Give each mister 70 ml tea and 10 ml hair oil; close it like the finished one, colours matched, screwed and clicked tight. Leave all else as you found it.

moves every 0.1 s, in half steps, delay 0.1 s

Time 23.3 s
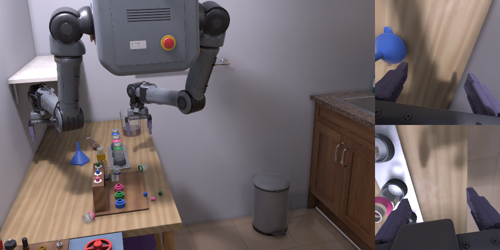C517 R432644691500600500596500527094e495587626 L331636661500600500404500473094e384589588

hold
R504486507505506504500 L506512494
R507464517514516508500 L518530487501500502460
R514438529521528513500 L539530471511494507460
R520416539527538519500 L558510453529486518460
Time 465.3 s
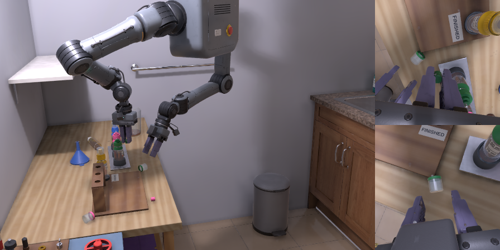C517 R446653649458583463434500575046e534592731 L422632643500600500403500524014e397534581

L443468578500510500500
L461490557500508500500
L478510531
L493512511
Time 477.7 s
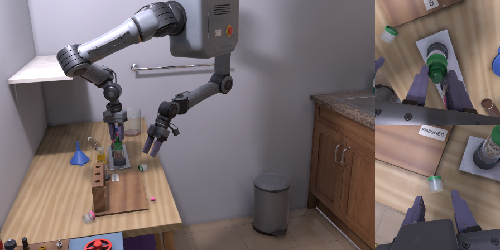C517 R446653649458583463434500575046e534592731 L411638659500600500405500531031e393539594

hold
hold
hold
hold
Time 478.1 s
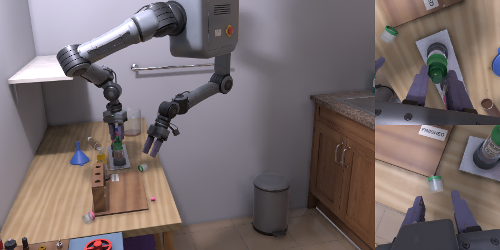C517 R446653649458583463434500575046e534592731 L411638659500600500405500531031e393539594

hold
hold
hold
hold
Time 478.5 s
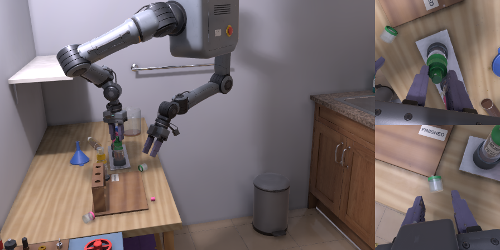C517 R446653649458583463434500575046e534592731 L411638659500600500405500531031e393539593

hold
hold
hold
hold
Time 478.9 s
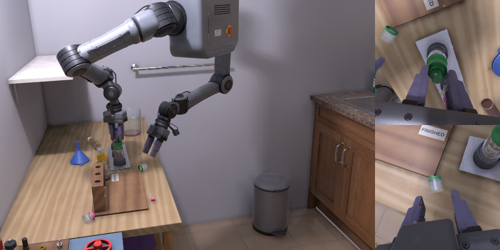C517 R446653649458583463434500575046e534592731 L411638659500600500405500531031e393539593

hold
hold
hold
hold
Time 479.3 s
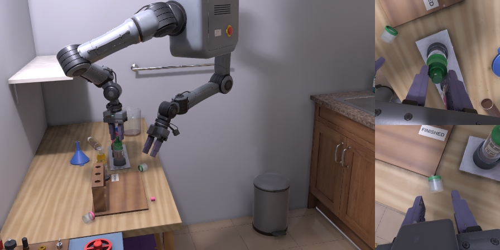C517 R446653649458583463434500575046e534592731 L411638659500600500405500531031e393539593

hold
hold
hold
hold
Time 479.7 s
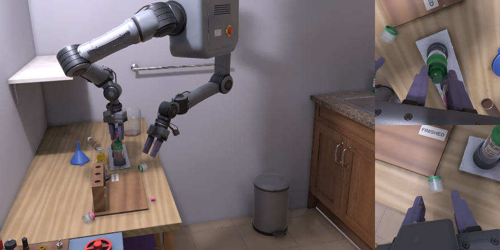C517 R446653649458583463434500575046e534592731 L411638659500600500405500531031e393539594

hold
hold
hold
hold
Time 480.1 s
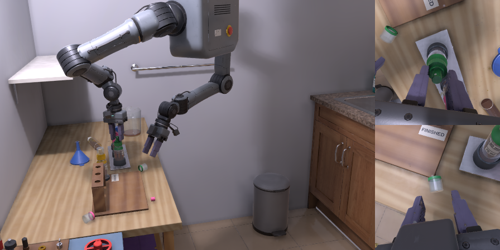C517 R446653649458583463434500575046e534592731 L411638659500600500405500531031e393539593

hold
hold
hold
hold
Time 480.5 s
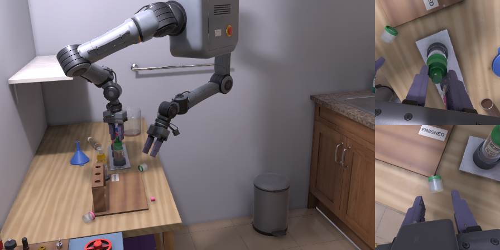C517 R446653649458583463434500575046e534592731 L411638659500600500405500531031e393539593

hold
hold
hold
hold
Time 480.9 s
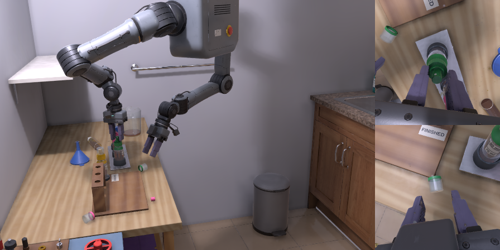C517 R446653649458583463434500575046e534592731 L411638659500600500405500531031e393539594

hold
hold
hold
hold
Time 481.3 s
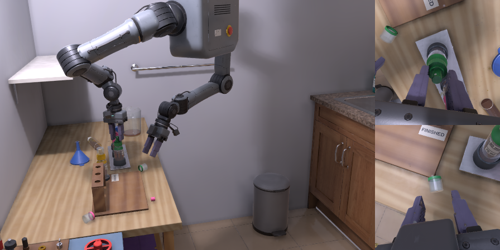C517 R446653649458583463434500575046e534592731 L411638659500600500405500531031e393539594

hold
hold
hold
hold
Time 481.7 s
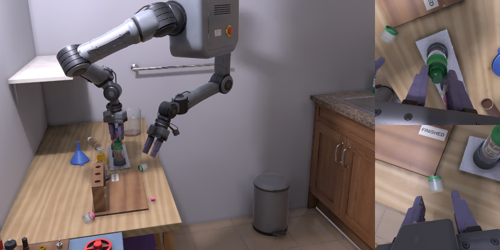C517 R446653649458583463434500575046e534592731 L411638659500600500405500531031e393539593

hold
hold
hold
hold
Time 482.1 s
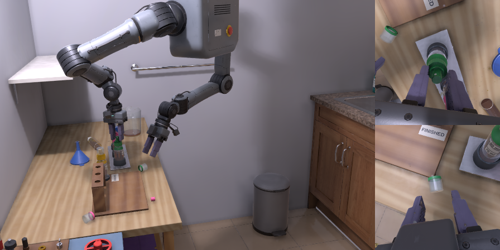C517 R446653649458583463434500575046e534592731 L411638659500600500405500531031e393539594

hold
hold
hold
hold
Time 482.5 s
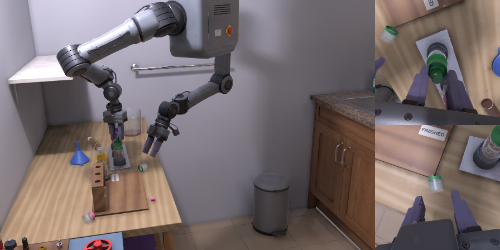C517 R446653649458583463434500575046e534592731 L411638659500600500405500531031e393539594

hold
hold
hold
hold
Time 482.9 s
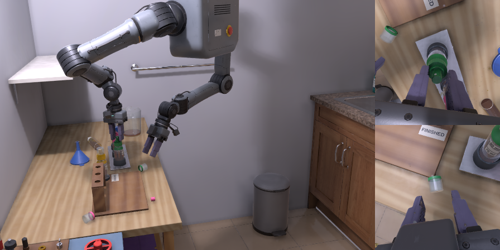C517 R446653649458583463434500575046e534592731 L411638659500600500405500531031e393539594

hold
hold
hold
hold
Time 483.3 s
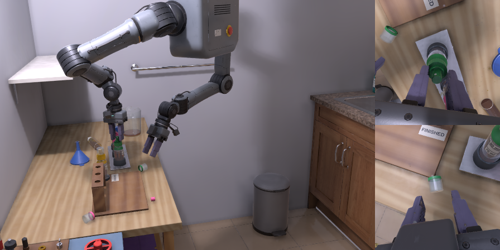C517 R446653649458583463434500575046e534592731 L411638659500600500405500531031e393539593

hold
hold
L500476500
L502454496500498500500
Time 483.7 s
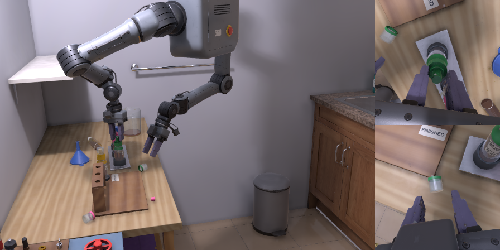C517 R446653649458583463434500575046e534592731 L411637659500600500405500531031e393538593

L511448475500482500500
L527454450500464500500
L542470428500448500500
L548490415499438498500
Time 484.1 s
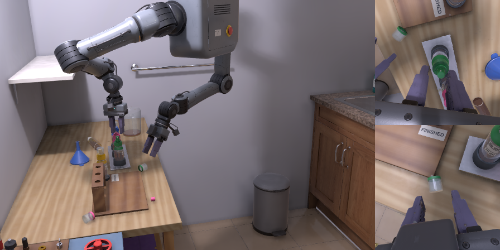C517 R446653649458583463434500575046e534592731 L414627653500600501401500517031e394534587

L553506410499436498500
L551516411500436500500
L551524411500436500500
L551530411499436498500
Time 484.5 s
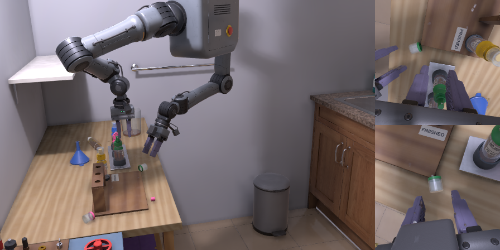C517 R446653649458583463434500575046e534592731 L427628632500600500407500463031e406529564

L550532414500436500500
L550530414500436500500
L549530412500436500500
L547530413500436500500
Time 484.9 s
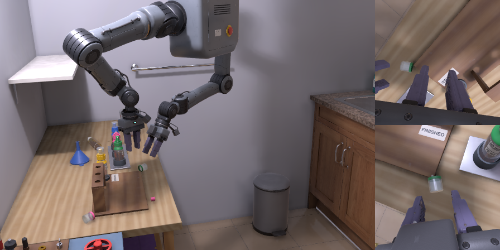C517 R446653649458583463434500575046e534592731 L437634615500600500431500427031e414522554

L548530415500438500500
L548530415503438501500
L547526413503436501500
L547524413500436500500
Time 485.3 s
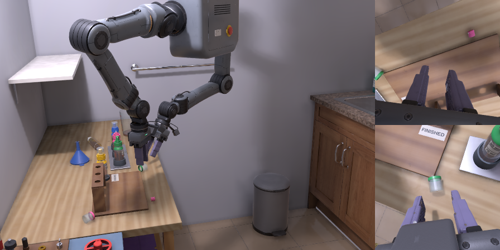C517 R446653649458583463434500575046e534592731 L449642592500600500480500402031e423513546

L544526420500438500500
L539528432501446502500
L525536458501468502500
L508540486500490500500
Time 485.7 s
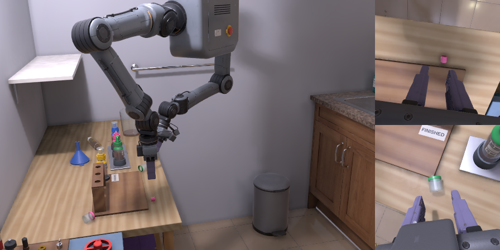C517 R446653649458583463434500575046e534592731 L458648576500600500522500402031e424516546

L500526500500498500500
hold
hold
hold
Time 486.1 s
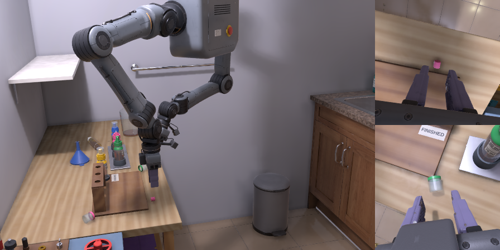C517 R446653649458583463434500575046e534592731 L459652575500600500525500403031e423520547

hold
hold
hold
hold
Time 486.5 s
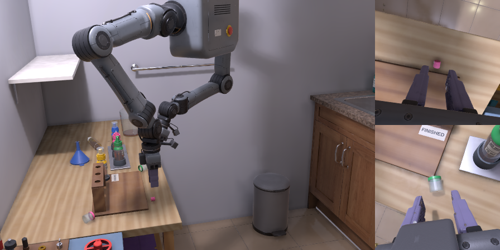C517 R446653649458583463434500575046e534592731 L458652575500600500524500403031e423520547

hold
hold
hold
hold
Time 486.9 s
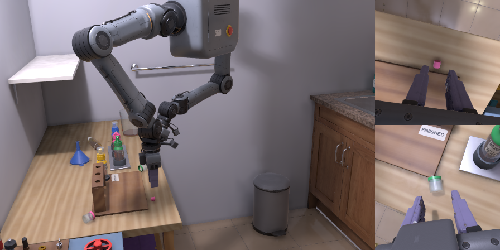C517 R446653649458583463434500575046e534592731 L458652575500600500524500403031e423520547

hold
hold
hold
hold
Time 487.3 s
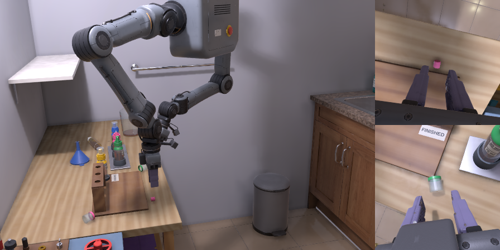C517 R446653649458583463434500575046e534592731 L458652575500600500524500403031e423520547

hold
hold
hold
L500522500
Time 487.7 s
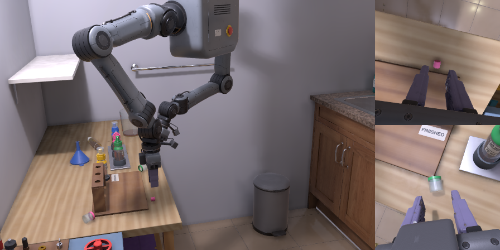C517 R446653649458583463434500575046e534592731 L458652575500600500524500403031e423520547

L502546499
L503560501
L501562502500502500500
L500550500
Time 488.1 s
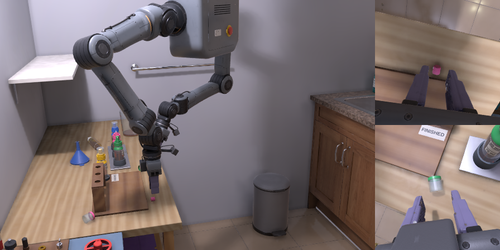C517 R446653649458583463434500575046e534592731 L459663575500600500524500403031e422531550

L500532500
L500514500
L499504498
hold
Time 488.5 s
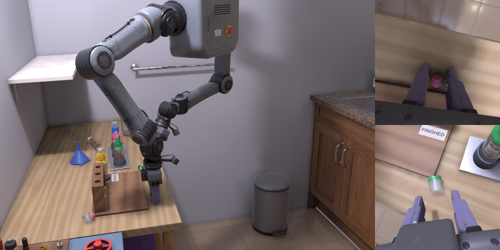C517 R446653649458583463434500575046e534592731 L459669575500600500523500403031e422535552

L500500500500500500470
hold
hold
hold
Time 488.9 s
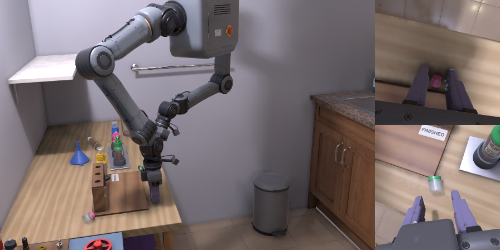C517 R446653649458583463434500575046e534592731 L459669575500600500523500403031e422535552

hold
hold
hold
hold
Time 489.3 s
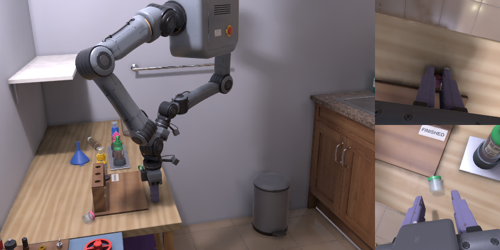C517 R446653649458583463434500575046e534592731 L459669575500600500523500403014e422535552

hold
hold
hold
hold
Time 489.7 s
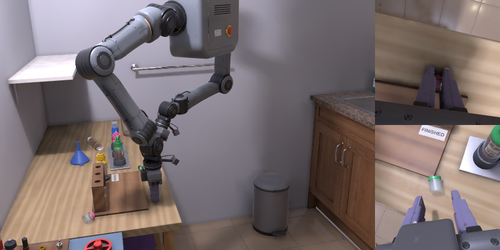C517 R446653649458583463434500575046e534592731 L459669575500600500523500403014e422535552

hold
hold
hold
hold
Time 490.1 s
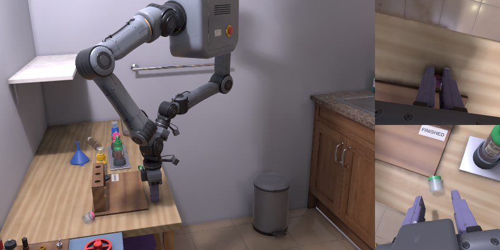C517 R446653649458583463434500575046e534592731 L459669575500600500523500403014e422535552

hold
hold
hold
hold
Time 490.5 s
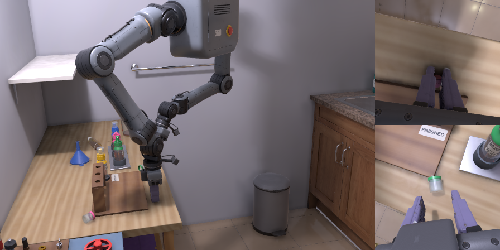C517 R446653649458583463434500575046e534592731 L459669575500600500523500403014e422535552

hold
hold
hold
hold
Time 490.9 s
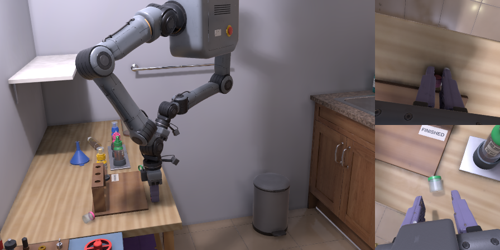C517 R446653649458583463434500575046e534592731 L459669575500600500523500403014e422535552

hold
hold
hold
hold
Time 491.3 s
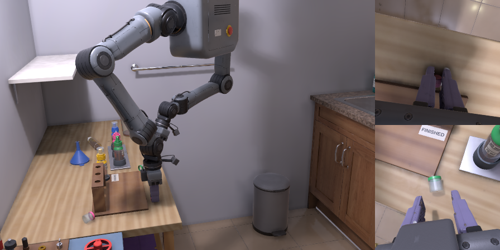C517 R446653649458583463434500575046e534592731 L459669575500600500523500403014e422535552

hold
hold
hold
hold
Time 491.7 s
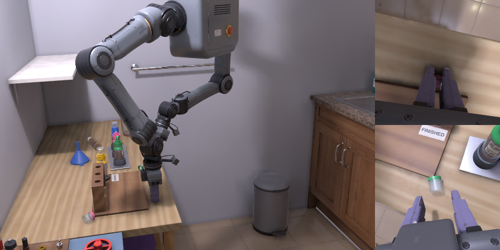C517 R446653649458583463434500575046e534592731 L459669575500600500523500403014e422535552

hold
L500476500
L499452503500502500500
L493438508502514496500
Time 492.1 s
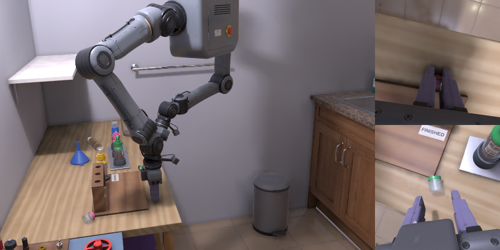C517 R446653649458583463434500575046e534592731 L459667575500600500523500403014e422533551

L490438519506530494500
L482450538514552492500
L478462551520574491500
L474468556523582492500
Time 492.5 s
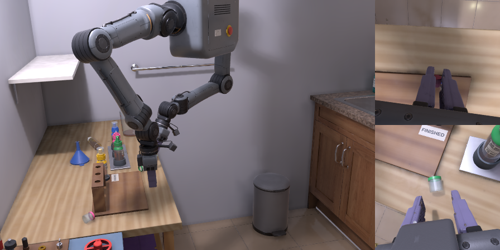C517 R446653649458583463434500575046e534592731 L457654580504600505500505400014e422520547

L475470558526584492500
L473472559528584496500
L473472559531582498500
L474474556533580502500
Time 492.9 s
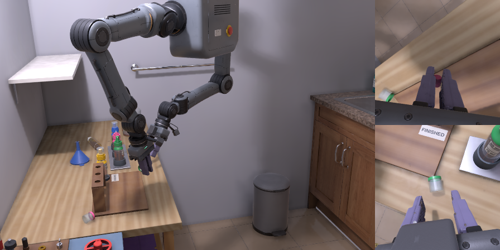C517 R446653649458583463434500575046e534592731 L451647593517597517442524422014e422513546

L474474556537578504500
L474474556539578508500
L474476556540576510500
L474478556544574512500
